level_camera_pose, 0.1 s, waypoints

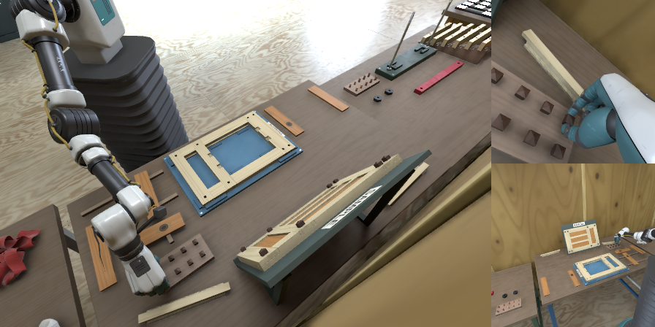R -267 703 156, 0 100 0, 57 1 -82, 2, tips 15 35 125, 15 61 125, 6 44 74, -10 40 66, -21 39 60. Base. Camera 1560, -5 79 61, 100 6 0
R433676289500600500557501418002t500500500i500500500m500500500r500500500l500500500 B500500500

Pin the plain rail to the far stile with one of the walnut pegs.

R433676289500600500558500418000t502512496i502488496m500500497r500500498l501500497
